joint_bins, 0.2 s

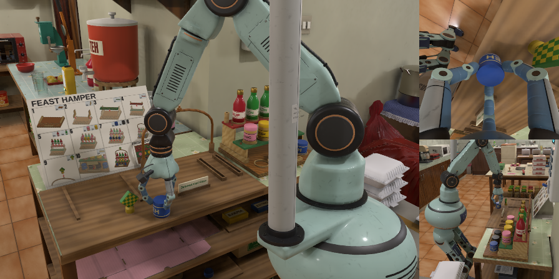R joints -39 33 120 -13 22 53, 306 271 59, 0 0 -100, 100 -3 0, 43, tips 0 -28 147, 27 16 146, -25 14 147. Torso joints 282. Base. Camera -491 666 634, 75 -52 -40, -56 -83 3

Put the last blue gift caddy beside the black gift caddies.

129 121 131 130 132 124 50 128 128 128 128 128 128 129 128 127 128 128 128 128
